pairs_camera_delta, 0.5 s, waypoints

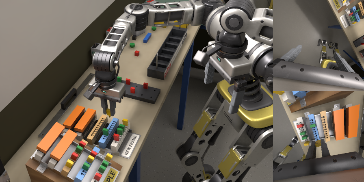R -94 69 1110, 1 77 64, -93 -22 29, 17. L 208 5 796, 0 77 64, -32 -60 73, 110. Base. Camera 1735, 0 -77 -64

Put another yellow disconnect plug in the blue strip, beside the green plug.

R: position x=-2 y=+33 z=-7 rotation rx=-0.4 ry=-0.3 rz=+0.3 grip=-17 | L: position x=+0 y=+0 z=+0 rotation rx=+0.1 ry=+0.0 rz=+0.0
